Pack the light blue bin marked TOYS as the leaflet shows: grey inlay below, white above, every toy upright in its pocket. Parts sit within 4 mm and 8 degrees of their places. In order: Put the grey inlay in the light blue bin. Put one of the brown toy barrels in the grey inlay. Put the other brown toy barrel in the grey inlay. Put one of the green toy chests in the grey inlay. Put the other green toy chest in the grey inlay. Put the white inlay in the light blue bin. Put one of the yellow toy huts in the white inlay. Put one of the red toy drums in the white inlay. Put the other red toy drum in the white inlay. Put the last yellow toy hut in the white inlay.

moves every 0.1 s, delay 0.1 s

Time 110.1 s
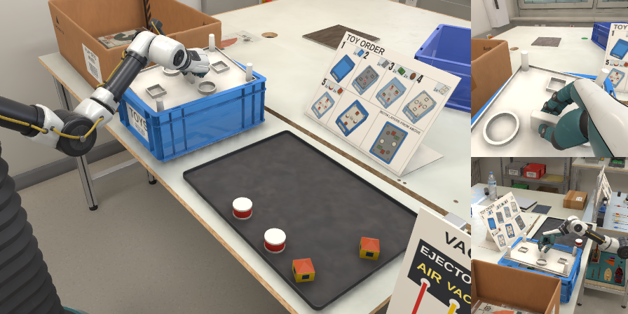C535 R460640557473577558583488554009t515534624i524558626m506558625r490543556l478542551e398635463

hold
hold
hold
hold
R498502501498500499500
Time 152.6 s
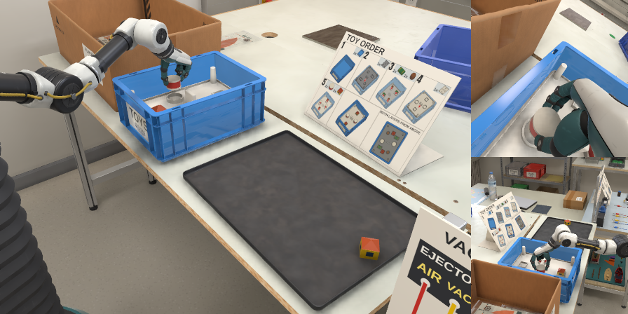C535 R445652572484598514569501572039t515517625i524571625m506572625r490543556l478541551e388618484

R498508500
hold
hold
hold
hold
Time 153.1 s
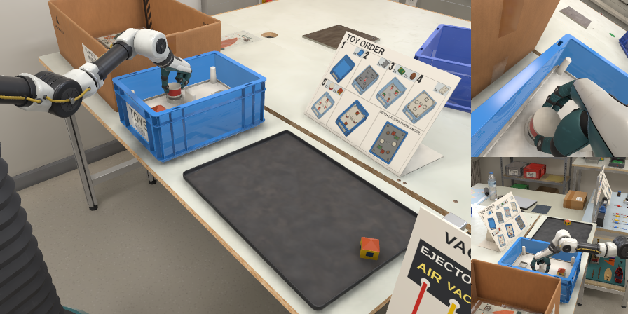C535 R445658572485598515569499572039t515517625i524571625m506572625r490543556l478541551e387619484

R499498499
hold
R500498499
R500498499
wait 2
R498500499
R498502499
R498505499
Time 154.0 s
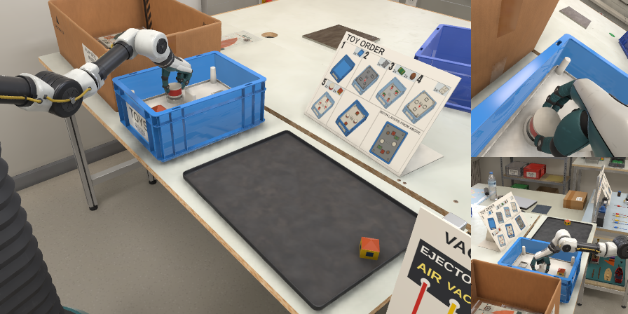C535 R446658572485598515569499572039t515517625i524571625m506572625r490543556l478541551e388619483

R498507499
R498509499
R499509499
hold
hold
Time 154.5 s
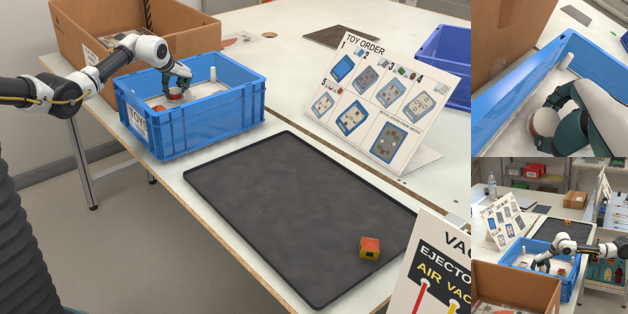C535 R446662572485598515569499572039t515517625i524571625m506572625r490543556l478541551e388620483

hold
R498499500t500507499i500497499m500497499
Rt500499500i500499500m500499500
Rt500498500i500502500m500502500
Rt500496500i500504500m500504500
Rt500491500i500513500m500513500r500499502l500499502
Ri500511500m500514500r500497503l500499504
Rt500497500m500508500r500498506l500499503
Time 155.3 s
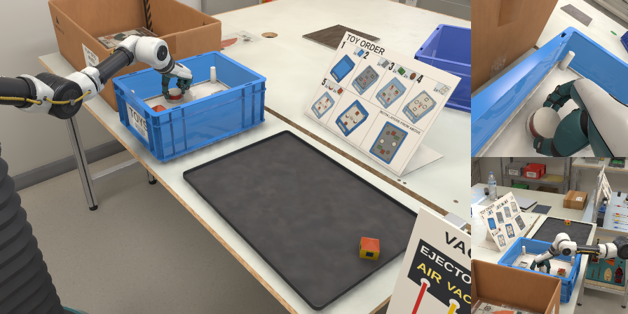C535 R446663572485598515569499572055t515510625i524580626m507580625r490542557l478541552e388620483

Ri500502500r500499504l501499505
R499494499m500499500
R499489499m500499500r500500502l501499504
R502481497t500501500r500500502l500500502
R507474494499501501500r500500502
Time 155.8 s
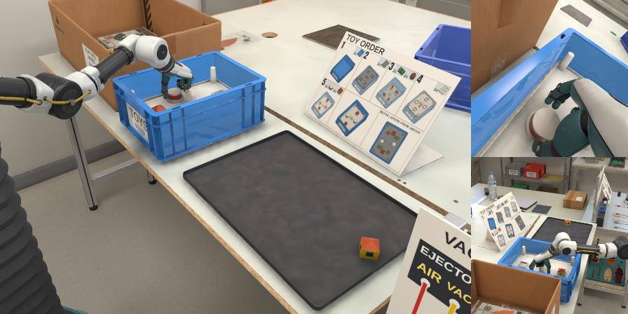C535 R446661572485598515569499572060t515509625i524584626m507584625r490540563l479539558e388620483

R516469488498503501500r500500502l500500501
R526467479497506502500r500500502
R532468470496508502500r500500502
R533469465496509501500
R532471462496510500500
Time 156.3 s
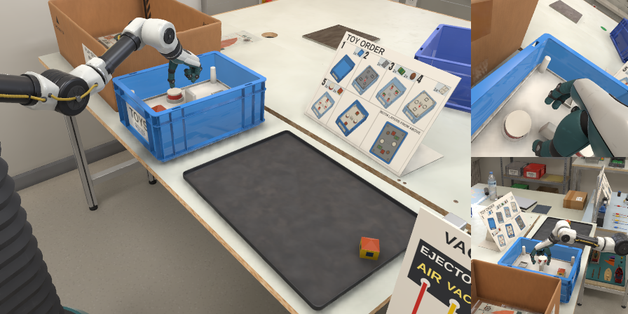C535 R457647562484598512575504566060t515510625i524584626m507584625r490540566l478539560e395617481

R530472460496510500500
R528474458496509500500t500502500i500499500m500499500
R527477457497509500500t500506500i500497500m500497500r500500499l500500499
R526481454497509500500t500501500i500499500m500499500r500499500l501500500
R526485452498509501500t500506500i500497500m500496500r500500499l500500499
